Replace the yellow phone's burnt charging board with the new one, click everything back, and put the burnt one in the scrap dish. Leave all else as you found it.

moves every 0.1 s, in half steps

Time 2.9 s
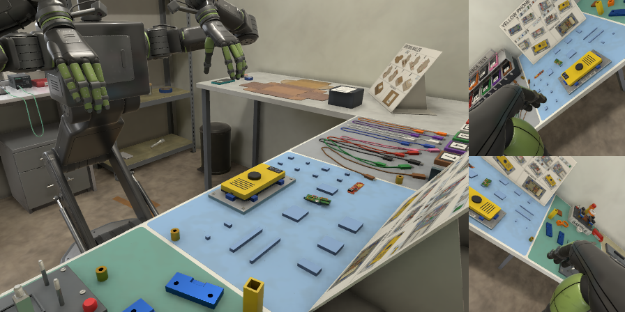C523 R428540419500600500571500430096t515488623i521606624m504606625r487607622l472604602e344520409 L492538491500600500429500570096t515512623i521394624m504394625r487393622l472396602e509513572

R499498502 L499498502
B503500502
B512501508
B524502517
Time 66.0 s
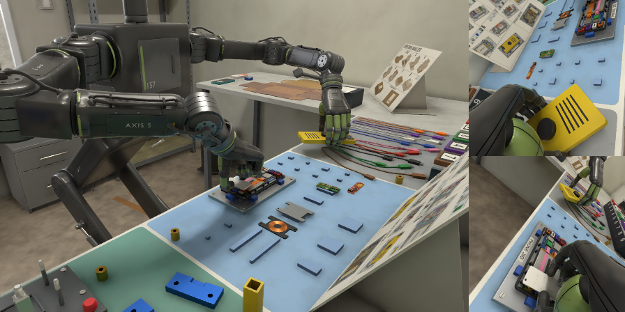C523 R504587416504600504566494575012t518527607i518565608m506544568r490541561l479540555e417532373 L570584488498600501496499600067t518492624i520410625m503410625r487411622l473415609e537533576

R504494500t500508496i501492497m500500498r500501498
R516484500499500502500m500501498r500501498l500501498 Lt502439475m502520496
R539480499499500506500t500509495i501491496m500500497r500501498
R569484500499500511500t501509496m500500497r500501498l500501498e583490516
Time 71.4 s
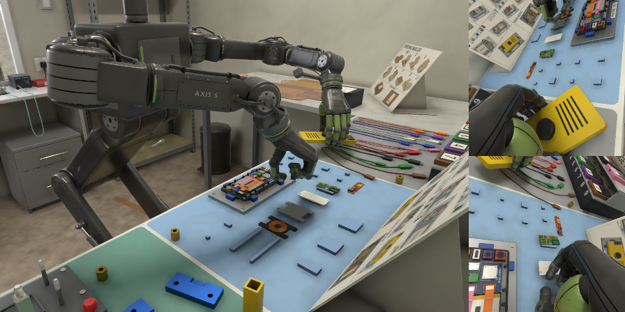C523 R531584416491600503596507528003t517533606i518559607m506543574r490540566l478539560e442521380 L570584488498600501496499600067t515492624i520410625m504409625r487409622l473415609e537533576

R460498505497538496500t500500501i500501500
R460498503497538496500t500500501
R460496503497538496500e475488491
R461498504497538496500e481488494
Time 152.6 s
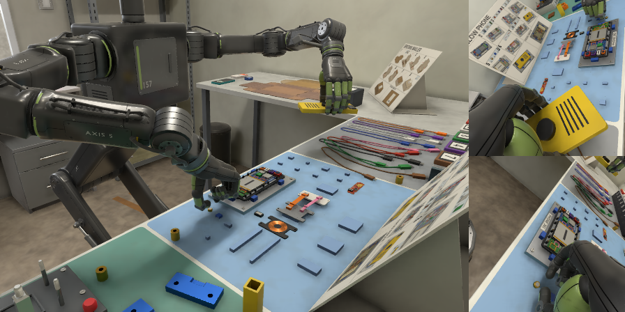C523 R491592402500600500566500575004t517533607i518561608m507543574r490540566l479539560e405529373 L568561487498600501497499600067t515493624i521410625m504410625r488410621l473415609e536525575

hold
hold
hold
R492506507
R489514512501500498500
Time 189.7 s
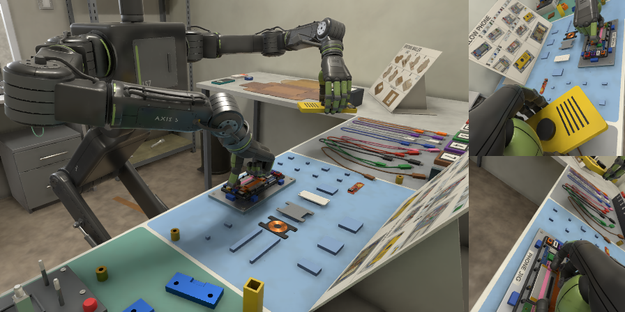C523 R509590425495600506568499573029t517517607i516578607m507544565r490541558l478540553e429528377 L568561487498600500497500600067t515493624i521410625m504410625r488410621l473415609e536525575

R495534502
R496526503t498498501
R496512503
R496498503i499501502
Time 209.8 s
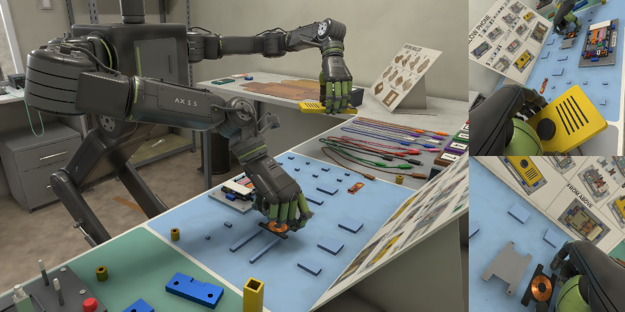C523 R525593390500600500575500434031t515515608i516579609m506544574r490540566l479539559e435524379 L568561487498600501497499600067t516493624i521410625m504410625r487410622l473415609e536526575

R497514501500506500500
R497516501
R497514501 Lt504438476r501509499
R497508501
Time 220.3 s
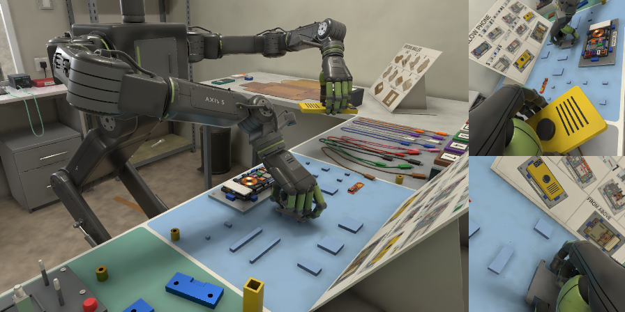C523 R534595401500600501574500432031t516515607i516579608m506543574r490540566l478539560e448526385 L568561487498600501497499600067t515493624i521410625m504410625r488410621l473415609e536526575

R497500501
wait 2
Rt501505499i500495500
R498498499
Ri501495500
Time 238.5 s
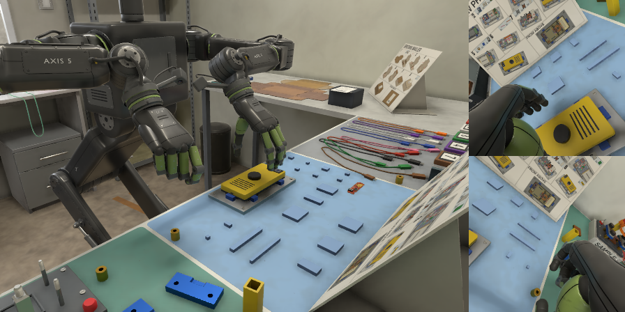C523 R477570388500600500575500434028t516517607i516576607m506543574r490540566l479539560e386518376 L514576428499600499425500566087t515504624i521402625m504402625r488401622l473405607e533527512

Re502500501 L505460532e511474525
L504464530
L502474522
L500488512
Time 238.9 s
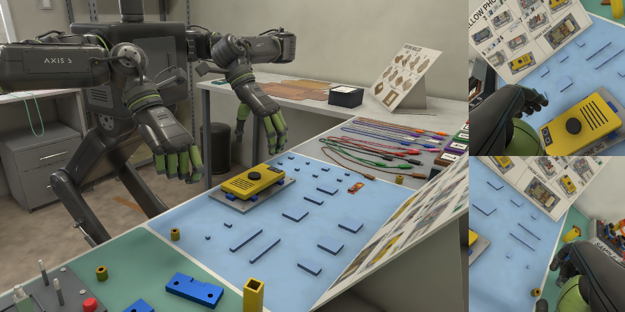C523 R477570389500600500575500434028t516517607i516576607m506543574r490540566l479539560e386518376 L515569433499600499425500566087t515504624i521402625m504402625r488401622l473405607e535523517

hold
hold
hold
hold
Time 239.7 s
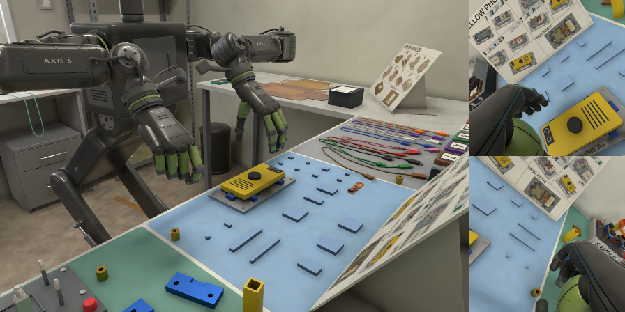C523 R477570389500600500575500434028t516517607i516576607m506543574r490540566l479539560e386518376 L515568433499600499425500566087t515504624i521402625m504402625r488401622l473405607e536523517

done
